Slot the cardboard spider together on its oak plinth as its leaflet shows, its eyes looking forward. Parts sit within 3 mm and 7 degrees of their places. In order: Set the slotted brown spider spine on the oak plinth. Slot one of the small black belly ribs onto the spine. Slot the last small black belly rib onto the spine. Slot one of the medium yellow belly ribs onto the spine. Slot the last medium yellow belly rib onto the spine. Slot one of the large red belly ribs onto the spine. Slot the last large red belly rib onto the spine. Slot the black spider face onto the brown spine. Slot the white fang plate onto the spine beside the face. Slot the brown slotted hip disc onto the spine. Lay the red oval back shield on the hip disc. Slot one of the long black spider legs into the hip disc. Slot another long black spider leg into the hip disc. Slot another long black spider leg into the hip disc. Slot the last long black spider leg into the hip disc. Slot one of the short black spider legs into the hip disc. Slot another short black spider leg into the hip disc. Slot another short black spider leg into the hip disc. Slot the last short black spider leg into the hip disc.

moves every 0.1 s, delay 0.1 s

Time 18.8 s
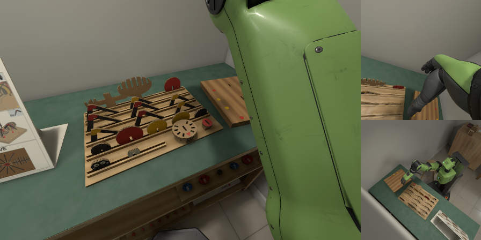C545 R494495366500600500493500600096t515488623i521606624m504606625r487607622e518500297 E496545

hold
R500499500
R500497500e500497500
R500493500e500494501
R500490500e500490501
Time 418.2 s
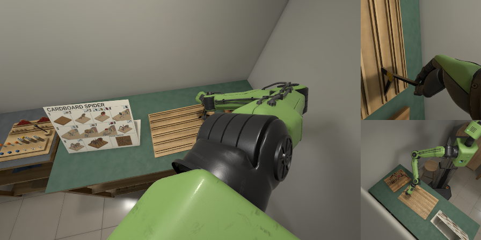C559 R541671385553577535433512574002t516536624i524552625m506554625r490543556e582585318 E448558

R529502497502519496500
R532502496503518497500
R534502496503518498500
R536502495504518497500
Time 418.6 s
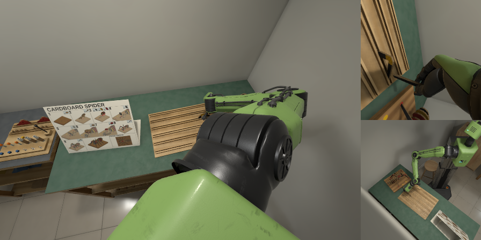C559 R555672383564574522457511590002t516536624i524552625m506554625r490543556e582587316 E448558

R537503493504518497500
R537502492505518497500
R538502492505518497500
R538503491505518497500
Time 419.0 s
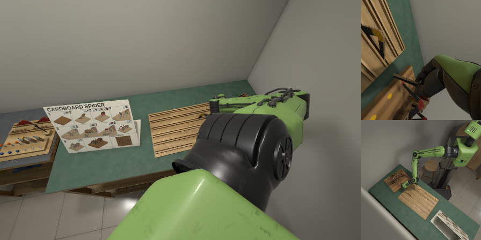C559 R571673379571570508483506598002t516536624i524552625m506554625r490543556e583587314 E448558

R535502490506517497500
R532501491505515497500
R528501492505512497500
R522501493504510498500
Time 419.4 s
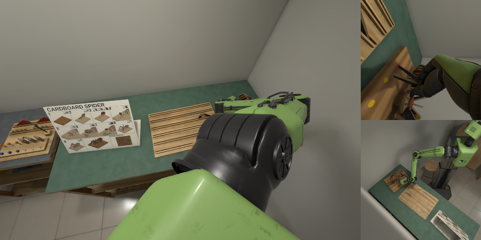C559 R586674375574567496507498600002t516536624i524552625m506554625r490543556e584589312 E448558

R513500496502506498500
hold
R500499500
hold
hold
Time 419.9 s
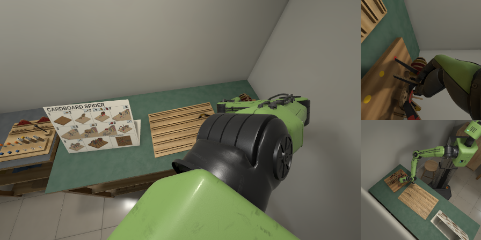C559 R591674373575566492514495599002t516536624i524552625m506554625r490543556e584590311 E448558

R500503500e500502500
R500508500e500508500
R500511500e500511500
R499509500e500509500
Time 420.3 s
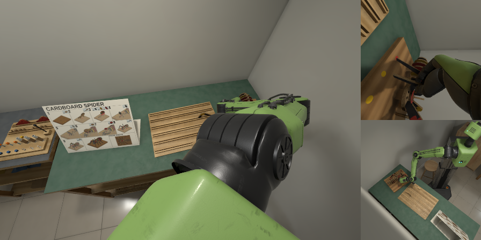C558 R591674373575566492514495599002t516536624i524552625m506554625r490543556e584590311 E448558

hold
hold
hold
hold
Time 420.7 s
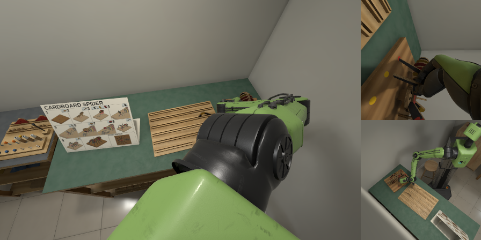C559 R591674373575566492514495599002t516536624i524552625m506554625r490543556e584590311 E448558

hold
R500499500499500499500
R500498500498500498500
hold
hold
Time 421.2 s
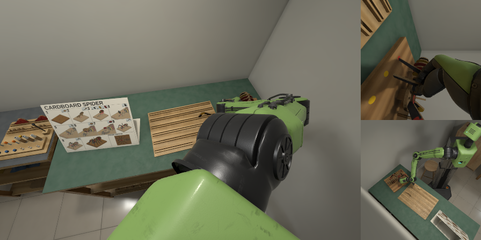C559 R591674373576564492514496599002t516536624i524552625m506554625r490543556e583591311 E448558

R500500500
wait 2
R500498501500499499500
R500497501
hold
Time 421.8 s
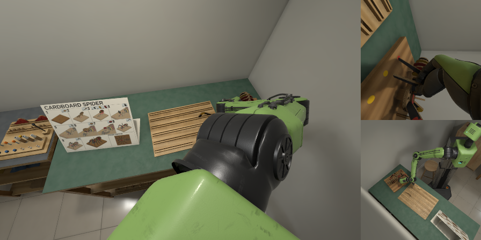C559 R591673374577563492513497599002t516536624i524552625m506554625r490543556e583591311 E448558

hold
Rt503510497i498493497m500496498
hold
hold
R499499499500500499500
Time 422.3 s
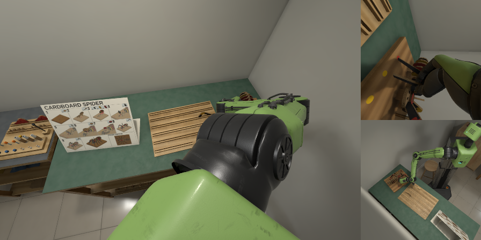C559 R591673374577563492513497599002t516536624i524552625m506554625r490543556e584590311 E448558

R499498499
hold
hold
hold
R500502500
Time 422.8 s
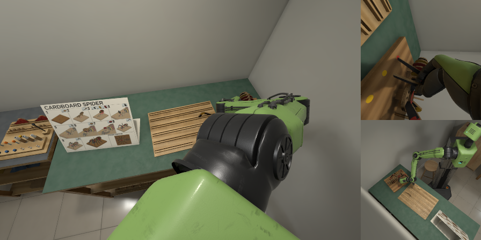C559 R591672374577563492513497599002t516536624i524552625m506554625r490543556e584590311 E448558

R500508500e500509500
R500514500e500515500
R499515500e500516500
R499509500
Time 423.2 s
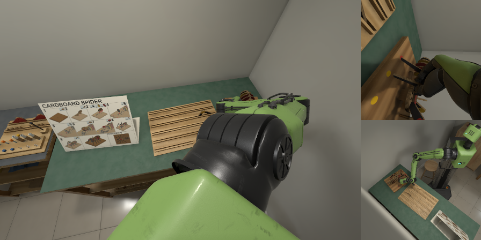C559 R591672374577563492513496599002t516536624i524552625m506554625r490543556e584589311 E448558

hold
hold
hold
hold
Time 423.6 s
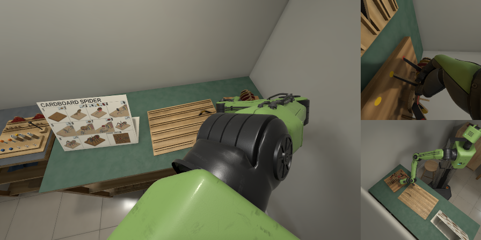C558 R591673374577563492513497599002t516536624i524552625m506554625r490543556e584590311 E448558

hold
R500502500
R500505499e500506500
R500506499e500508501
R500504500
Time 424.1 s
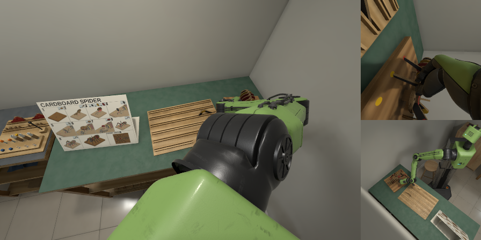C558 R591673374577563492513497599002t516536624i524552625m506554625r490543556e584590311 E448558

hold
hold
hold
Rt502508498i498495498m500497498
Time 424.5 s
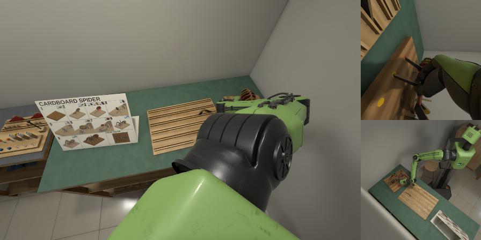C559 R591672374577563492513496599002t516536624i524552625m506554625r490543556e584590311 E448558

Rt501503499i499498499m500499499
Rt500499500i500501500m500501500
Rt500498500i500502500m500502500
Rt500497500i500503500m500504500
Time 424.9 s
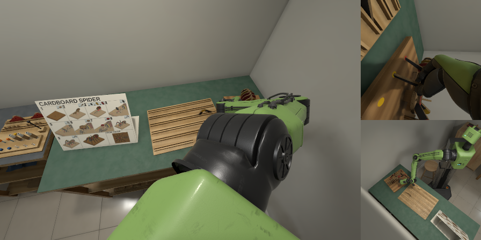C559 R591672374577563492513496599003t516535624i524553625m507554625r490543556e584590311 E448558

Rt500496500i500504500m500505500
Rt500494500i500509500m500508500r500498504
Rt500497500i500508500r500497506
Rr500498508
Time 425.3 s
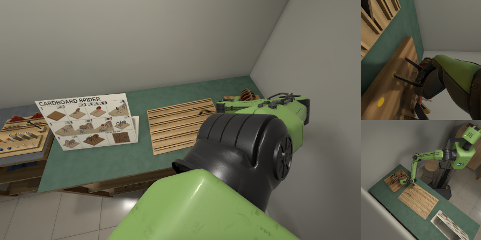C559 R591672374577563492513496599013t516531624i524558625m506560625r490542556e584590311 E448558

hold
Ri500501500m500501500r500500504
hold
Rt499500500
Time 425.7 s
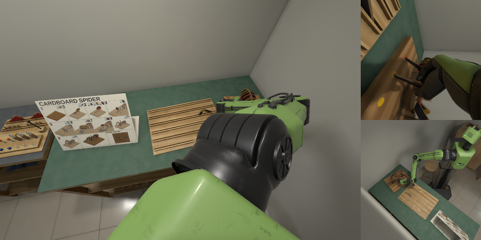C559 R591672374577563492513496599020t516529624i524564625m507564625r490540565e584590311 E448558

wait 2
R500498500
R500492500e499493500
R499485500e499486499
R499483500r500500501e499484499
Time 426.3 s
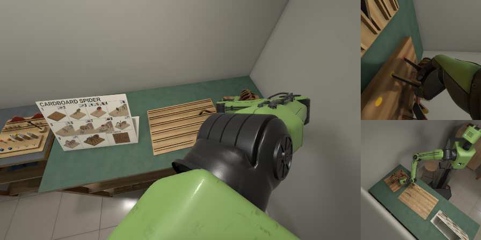C559 R591672374578563492513496599020t515529624i524564625m507564625r490540565e584591311 E448558

R500489499e500490498
hold
hold
hold
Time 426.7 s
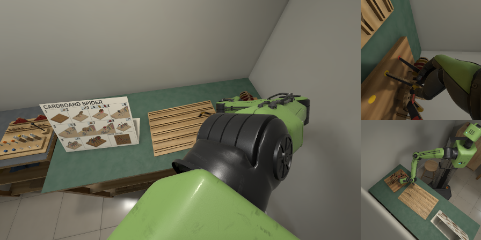C558 R591672374577563492513496599020t515529624i524564625m507564625r490540566e584590311 E448558

hold
hold
B500500506
B500500520
R499499501 B500500537
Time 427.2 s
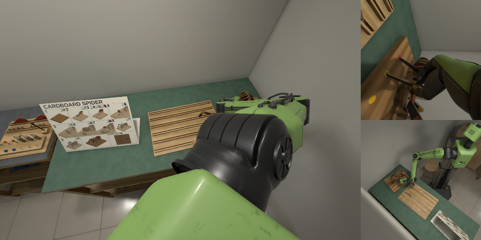C558 R591672374577563492513496599020t515529624i524564625m507564625r490540566e584590311 E448558

B500500547
B500500546
B500500532
hold
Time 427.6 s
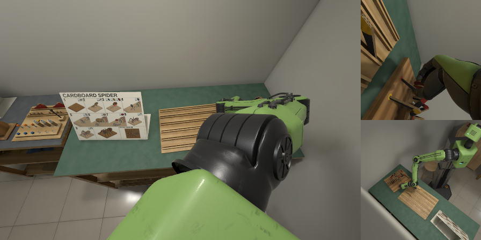C559 R591672374578563492513496599020t515529624i524564625m507565625r490540566e584590311 E448558

R502500498
hold
hold
hold
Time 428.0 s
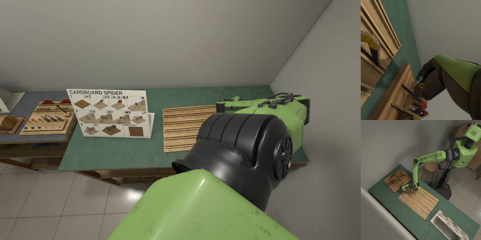C558 R591672374578563492513496599020t515529624i524564625m507565625r490540566e583590311 E448558

R499500500
hold
hold
hold
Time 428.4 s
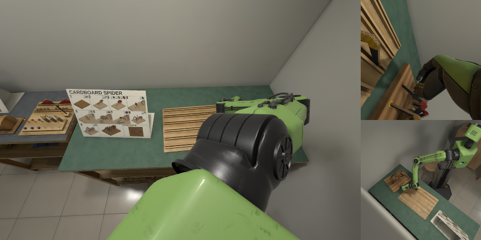C559 R591672374578563492513496599020t515529624i524564625m507565625r490540566e584590311 E448558

hold
R493501500501497504500
R486503500502493509500
R481504500502491512500
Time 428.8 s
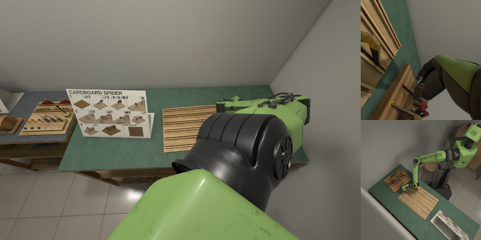C559 R590673374576564494512496599020t515529624i524564625m507565625r490540566e584589311 E448558

R478504499502491514500
R475504499501491515500
R473503500500492516500
R472503499499492517500
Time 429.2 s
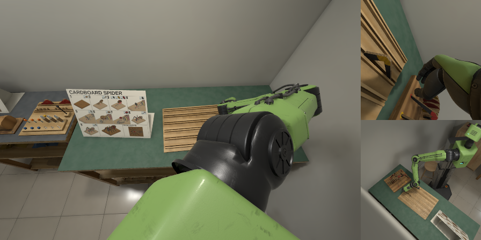C558 R580675374562578505499494600020t515529624i524564625m507565625r490540566e586581314 E448558

R472502499498493517500
R472502499497495516500
R472502498496496516500
R479501498495499515500
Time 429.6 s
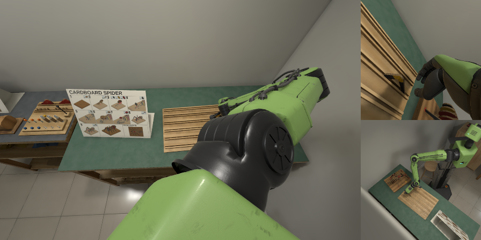C559 R567676374540591508490496599020t515529624i524564625m507565625r490540566e585572320 E448558

R486501498495501513500
R493500499496503509500
R497499499498504506500
hold
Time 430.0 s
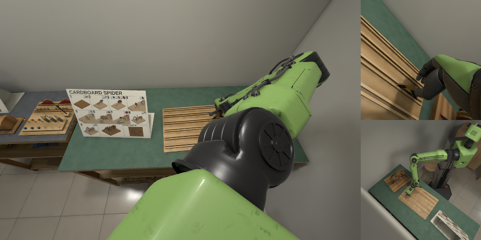C559 R559677373522597502491500600020t515529624i524564625m507565625r490540566e581565327 E448558

R500500500
R501500500500500500500
hold
hold
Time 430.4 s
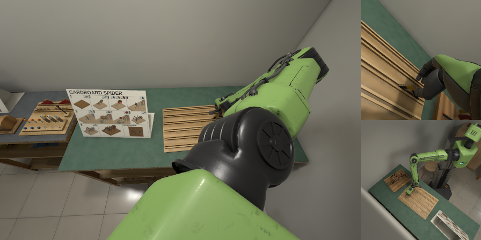C559 R559677373520598501493500600020t515529624i524564625m507565625r490540566e581564328 E448558

R501505502500499502500
R501511502500498504500
R501515500500498504500
R501516500500499504500
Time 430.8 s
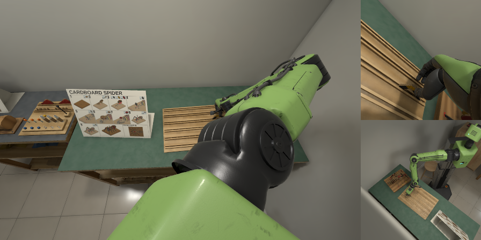C559 R560679373517599501492501600020t515529624i524564625m507565625r490540566e584569323 E448558

R499514500501499503500
R498511500
R498507500
R499503500500500501500
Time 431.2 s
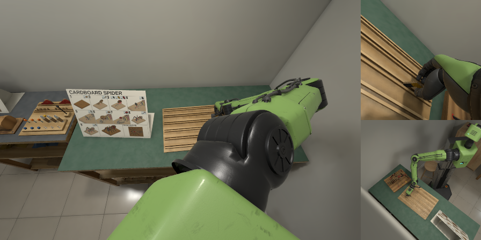C559 R559685373513599502490500600020t515529624i524564625m507565625r490540566e587579315 E448558

hold
hold
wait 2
Rt500504500i500495500m500495500
hold
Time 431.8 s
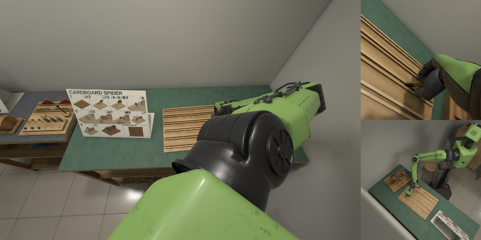C559 R559686373512599502490499600020t515529624i524564625m507565625r490540566e587580314 E448558

Rt500504500i500495500m500495500
Rt500504500i500495500m500495500
Ri500495500m500495500
Rt500503500i500495500m500495500
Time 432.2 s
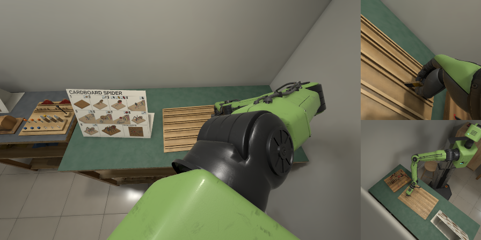C559 R559686373512599502490499600009t515534624i524558625m507558625r490540566e587580314 E448558

Rt500504500i500494500m500495500
Rt501500500i500497500m500499500
Rt501505499i499498499m499499499r500500499
Rt501510497i498497498m499497498r500500497
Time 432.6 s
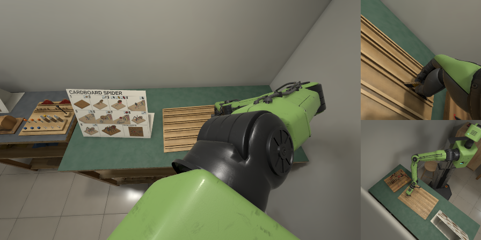C558 R559686373512599502490499600004t515535625i525553626m507554626r490540566e587580314 E448558

Rt501512496i498496498m499496498
Ri499495498m500496498r500500497
Rt501511496i499493497m500494497r500500497
Rr500500497
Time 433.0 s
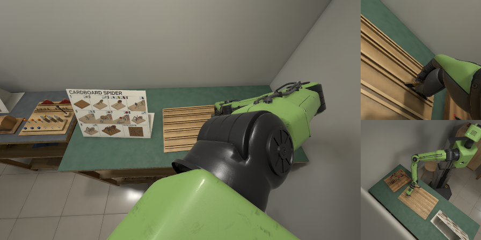C559 R559686373512599502490499600002t515537624i523554626m506554625r490540563e587580314 E448558

Rr500500497
Ri498494498r500500497
hold
Rr500501498
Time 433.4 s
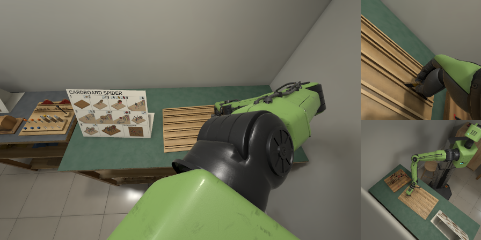C559 R559686373512599502490499600002t515537624i524554625m506554625r490540559e587580314 E448558

hold
R500497500
R500490500i499494498r500501499e500490500
R500483499e500485499
